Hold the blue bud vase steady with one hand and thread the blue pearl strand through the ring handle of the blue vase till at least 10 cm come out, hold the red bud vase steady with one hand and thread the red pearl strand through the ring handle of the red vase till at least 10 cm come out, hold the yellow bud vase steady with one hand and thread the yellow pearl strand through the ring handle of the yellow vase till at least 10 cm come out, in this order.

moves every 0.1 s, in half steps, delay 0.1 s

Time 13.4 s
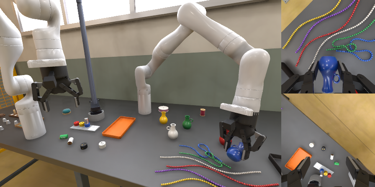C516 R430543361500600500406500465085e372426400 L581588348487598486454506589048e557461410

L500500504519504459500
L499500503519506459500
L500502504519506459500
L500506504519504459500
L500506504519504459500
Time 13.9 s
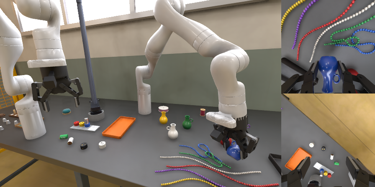C516 R430543361500600500406500465085e372426400 L582588349524597502461507592048e529459396

L500506504519504459500
L498506505519504459500
L498510505520504461500
L500510504519504459500
L501510506519504459500
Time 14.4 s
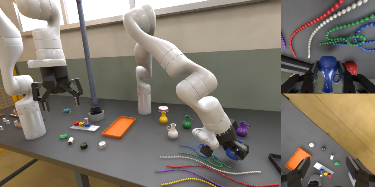C516 R430543361500600500406500465085e372426400 L581589350558580516467505594048e499472383

L499508503515504465500
L501506502513502470500
L502506504510502478500
L499504503507502486500
L500500500
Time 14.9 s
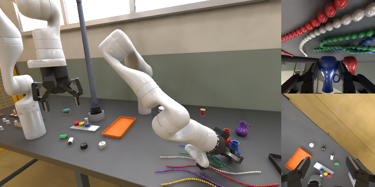C516 R430543361500600500406500465085e372426400 L581592351579557523471502596048e479494376

hold
hold
hold
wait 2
L501500502
hold
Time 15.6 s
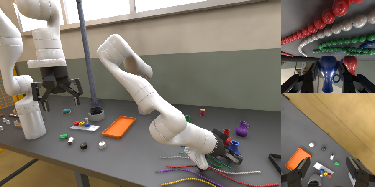C516 R430543361500600500406500465085e372426400 L581592351580555523471501596048e478496376

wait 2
L500500500
L500502500
L500504500
L500506500
L500506500
L500504500
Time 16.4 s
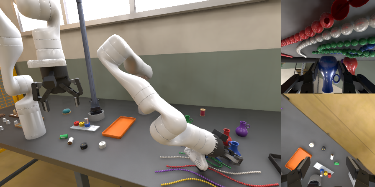C516 R430543361500600500406500465085e372426400 L581593351580555523471501596048e478497376

L500502500
L500502500
hold
hold
hold
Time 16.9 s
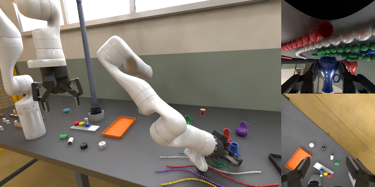C516 R430543361500600500406500465085e372426400 L581594351580555523471501596048e478497375

hold
hold
L499498498
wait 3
L499500498500500500522
hold
L500500500
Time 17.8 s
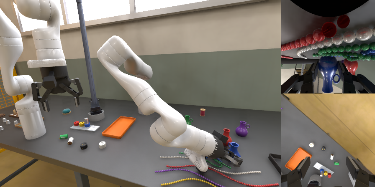C516 R430543361500600500406500465085e372426400 L581594351580555523471501596053e478497375

hold
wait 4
L498498501
L496496500
L489490496
L480484494
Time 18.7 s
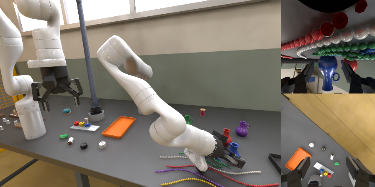C516 R430543361500600500406500465085e372426400 L581593351580555523471501596070e477497376

L472472491e490476511
L467462491e489470516
L467448491e487462519
L469436490e488456523
L480426494496498502500
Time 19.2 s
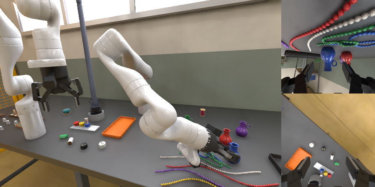C516 R430543361500600500406500465085e372426400 L573584349580555523472501596070e474490379

L488428499491496504500
L497438503483494506476
L502452505474492510500
R507502501500498500460 L509466509466490513500
R521504504499496498460 L513476510460488518500
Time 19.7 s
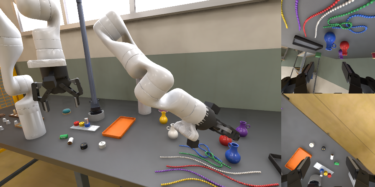C516 R430543361500600500406500465085e372426400 L570566348577561518467513594062e475472388

R542510505498492496460 L511486510456486520500
R565514508495488494460e536510497 L514486511457484521500
R586520512494484492465 L511490510458484523500
R608524515493480490500 L514490511459482525500
R617528518491478491500 L509496511460482529500
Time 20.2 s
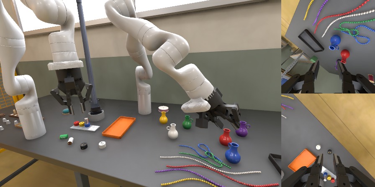C516 R444546363505600497410503457018e380428398 L574562351562578500450540577046e485453401

R624528517491478489500 L512494512462480528500
R623528515491478489500e573532496 L511496510465480529500
R619528517491478489500e572536500 L511500510466480533500
R617526516491478489500e568536500 L512500512468480532500
R611526514489480490500 L511500510473480532500
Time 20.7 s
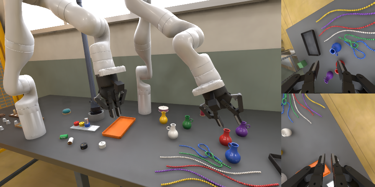C516 R478554368515599492422507438015e400437395 L577561354541589480425546548046e504439416

R607524514490480491500 L510502509475482533500
R601522514491482491500 L509504511477482532500
R597522511490484491500 L507506510481484531500
R595522512490482491500 L508506507481484531500
R596522514490482491500e557550514 L510508507481484531500
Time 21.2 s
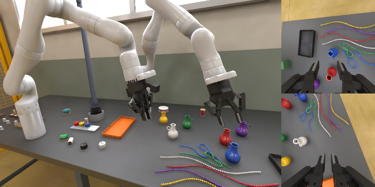C516 R507561371524596486435506424015e418449395 L580562357521591465407530523046e526435428

R601524510490482491500e560556517 L509512509482484532500
R601530514490482491500e561564514 L508516507484484533500
R592538509488486492500 L507518506486488528500
R574542509490488493500 L504518505491492519500
R551546506494490496500 L503516503494496511500
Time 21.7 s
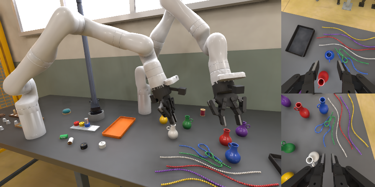C516 R534568375533593482449502414015e435466399 L582565359503588453400505505046e545437437

R529540500 L500512500496498506500
R512532501499498498500
R502518499
R499506498
R499502498
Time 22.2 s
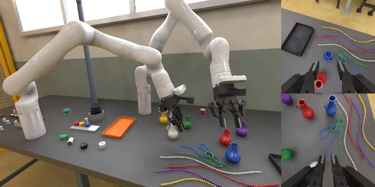C516 R542578376535592481453500412015e441476399 L583567359499587450400500502046e550439438

hold
hold
R502506499
R505514496
R508526494
R513534490
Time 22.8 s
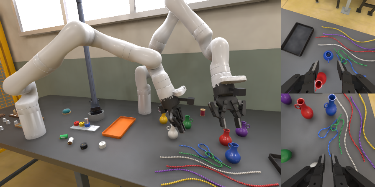C516 R542580376535592481453500412015e442477399 L583568359499587450400500502046e550439438

R515540489
R517544488
R517542490499498498500
R514534492
R509526491
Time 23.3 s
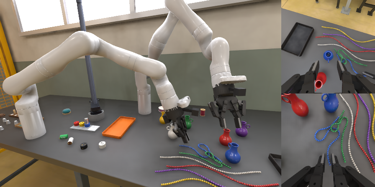C516 R547591373536592481453500412015e446487397 L583568359499587450400500502046e550439438

R506518495
R504510498
R504504498
R502502499
hold
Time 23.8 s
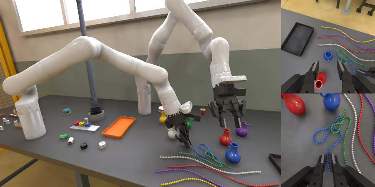C516 R548595372536591481454500411015e448491396 L583568359499587450400500502046e550439438

hold
hold
R500500500500500500485
hold
hold
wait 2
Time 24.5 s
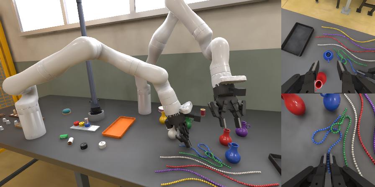C516 R548596372536591481453500411005e448491396 L583568359499587450400500502046e550439438

hold
R500498500
R498494501
R494484501
R491476500
R487470499
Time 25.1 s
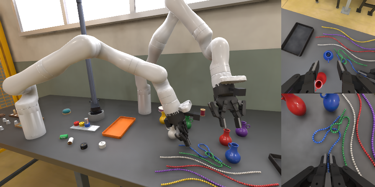C516 R547593372536591481454500411005e447489396 L583568359499587450400500502046e550439438

R482466499
R478464501
R474462501
R470464500
R467464499
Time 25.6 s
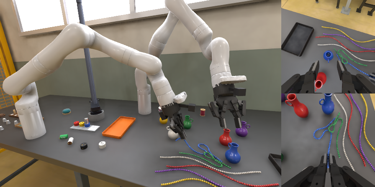C516 R541584372536591481454500411005e442479396 L583568359499587450400500502046e550439438

R468464501
R470464500e475460509
R472468501
R477474502
R481480502
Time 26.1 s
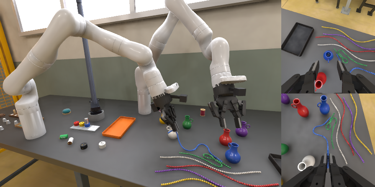C516 R533574372536591481454500411005e435467397 L583568359499587450400500502046e550439438

R488484499
R494492501
hold
hold
hold
hold
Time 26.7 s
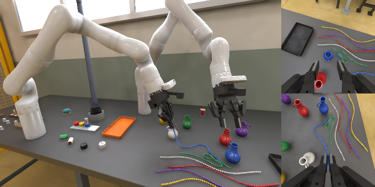C516 R531571372536591481453500411005e432463397 L583568359499587450400500502046e550439438

hold
hold
hold
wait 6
R500492500
R502480499
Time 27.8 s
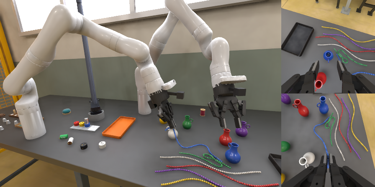C516 R531571372536591481453500411005e432463397 L583568359499587450400500502046e550439438

R506464499
R509452500501500497500
R514442502500498489500
R525432502499496483500
R533432505500496476500
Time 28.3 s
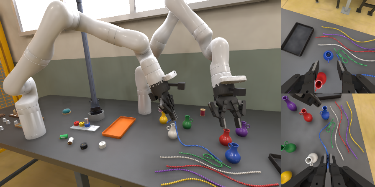C516 R533561372540590481454502411005e429459397 L583568359499587450400500502046e550439438

R540432506500494470500 L500502500
R543432509500492465500 L498508496
R543430509499494463500 L499516492
R537430505499494468500 L498526486
R531430506499494474500 L501532482e529520487
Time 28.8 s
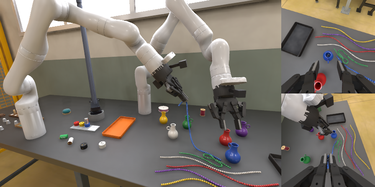C516 R544541374564575483461513409005e420451396 L582569359499587450400500502046e551440437

R521432502499496483500 L499540478
R512436503500498491500 L501540478500498500500
R506440499500500496500e485486505 L497538479
R502440499e485488507 L499530483
R501434502e484488503 L501522487
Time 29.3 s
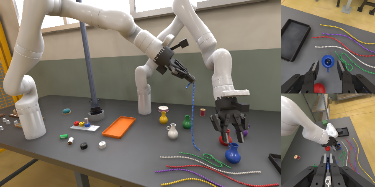C516 R549523375575565485466518408005e415447395 L582580353499587450400500501046e559447432

R500424500e486488502 L500514491
R500414500e487490501 L500508496
R500406500 L499504498
R500402500
R500410500 L500502500
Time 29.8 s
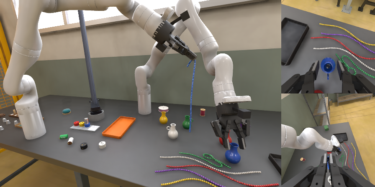C516 R549500375575564485466518408005e411443396 L582584351499587450400500501046e561449429

R502422499
R503438501
R503462501
R500478500
hold
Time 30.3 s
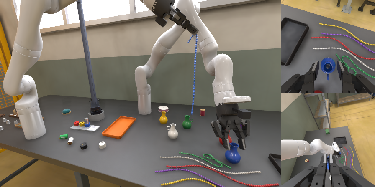C516 R549481375575565485466518408005e412445396 L582584351499587450400500501046e562450429

hold
R502498499
hold
R500500500
hold
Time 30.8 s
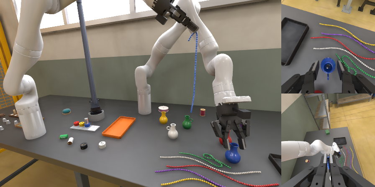C516 R549480375575565485466518408005e413445396 L582584351499587450400500501046e561450429

hold
hold
hold
hold
hold
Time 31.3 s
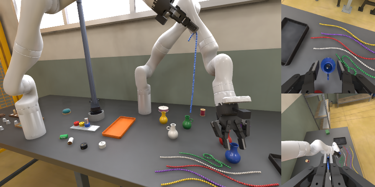C516 R549480375575565485466518408005e413445396 L582584351499587450400500501046e561450429

hold
L500500500500500500460
L500500500500500500460
L500500500500500500460
L500500500500500500471
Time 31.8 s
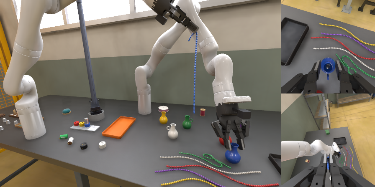C516 R549480375575565485466518408005e413445396 L582584351499587450400500501028e561450429

hold
hold
L500498500
L500494500
L500486500
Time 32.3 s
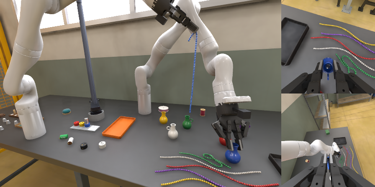C516 R549480375575565485466518408005e413445396 L582584351499587450400500501023e561450429

L500468500
L500452500
L500438500
L498432501500500504500
L494438501501502513500
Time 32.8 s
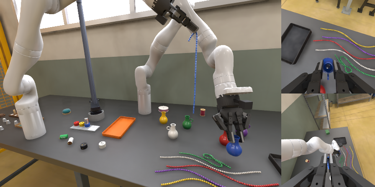C516 R549480375575565485466518408005e413445396 L582574351499587450400500501023e553444431

L490454502503504521500
L483474506502504530500
L479490507503504536500
L477502508504504542500
L475506509503504547500
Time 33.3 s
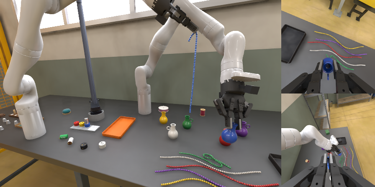C516 R549480375575564485466518408005e413445396 L578563352479586452402478503023e553443432

L474510510504506549500
L473508508502506549500
L473506508502506549500
L474508510504506549500
L474508510504506549500
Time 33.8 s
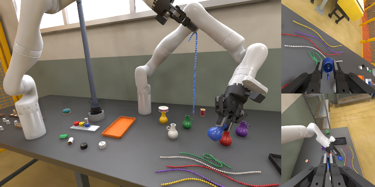C516 R549480375575564485466518408005e412445396 L571564354442570457421439506023e571458428

L474506510502504548500e570588495
L474506510503504545500e561584499
L471506513504504542500
L467504519502504534500
L468506525501502526500
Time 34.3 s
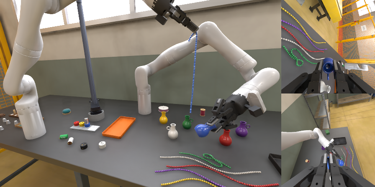C516 R549480375575564485466518408005e412445396 L563566357416541463454411506023e588480426

L466504526500502515500
L468504527501500506500
L477500521501500502500
L485502515
L493500508
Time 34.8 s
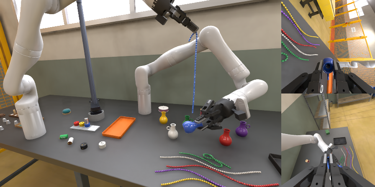C516 R549480375575565485466518408005e413445396 L555567364412530464466406506023e590483428

hold
hold
hold
hold
hold
